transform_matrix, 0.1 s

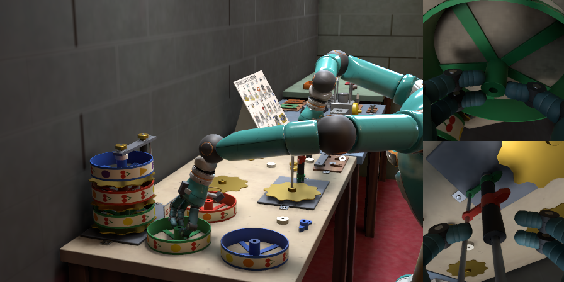R 453 5 127, 30 -8 -95, 52 85 9, 43, tips 0 -30 129, 12 29 131, -12 29 130. L 648 540 27, 36 16 -92, -66 74 -13, 17, tips 0 19 129, 12 -16 131, -12 -14 130. Base. Camera 82 1750 597, 35 -90 -24, -93 -36 -1
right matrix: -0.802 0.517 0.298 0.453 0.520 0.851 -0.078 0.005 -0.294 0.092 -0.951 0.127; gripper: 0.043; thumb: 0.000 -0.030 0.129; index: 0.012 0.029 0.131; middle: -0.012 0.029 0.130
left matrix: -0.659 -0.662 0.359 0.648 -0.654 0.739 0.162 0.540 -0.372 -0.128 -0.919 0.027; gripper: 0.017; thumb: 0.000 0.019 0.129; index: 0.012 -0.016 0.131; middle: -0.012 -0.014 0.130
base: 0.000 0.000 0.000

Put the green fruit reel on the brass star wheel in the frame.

right matrix: -0.802 0.517 0.297 0.452 0.520 0.851 -0.078 0.005 -0.294 0.092 -0.952 0.133; index: 0.012 0.028 0.131; middle: -0.012 0.029 0.131
left matrix: -0.678 -0.639 0.364 0.647 -0.634 0.759 0.151 0.539 -0.372 -0.128 -0.919 0.031; gripper: 0.002; thumb: 0.000 0.003 0.119; index: 0.012 0.000 0.122; middle: -0.012 -0.002 0.124
